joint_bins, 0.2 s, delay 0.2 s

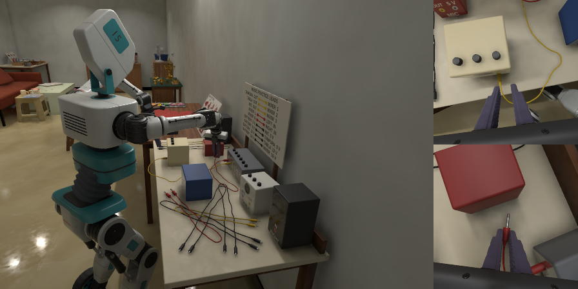R joints 91 23 -110 56 99 -61 13, 662 -186 40, 23 9 -97, 33 -94 0, 13. L joints 118 24 -113 121 95 -59 50, 388 26 142, 19 -18 -97, -68 -73 0, 23. Torso joints 321. Base. Camera -570 -1051 696, 76 54 -36, 59 -81 4

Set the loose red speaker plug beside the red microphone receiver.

127 127 128 126 128 128 127 0 128 128 128 128 128 128 128 45 128 128 128 128
